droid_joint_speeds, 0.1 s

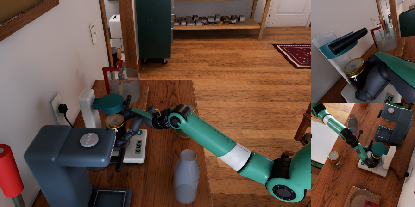R joints 29 13 97 10 -49 56, 744 -280 86, 76 31 -58, 37 -93 0, 72, tips 21 12 154, 30 103 154, 5 105 155. Camera 549 368 713, 5 -80 -59, -100 -5 -3

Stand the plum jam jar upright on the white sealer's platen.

[0.00, -0.01, -0.03, 0.01, 0.04, -0.01, 0.52, 0.000, 0.000, 0.000, 0.000, 0.000, 0.000, 0.000, 0.000, 0.000]
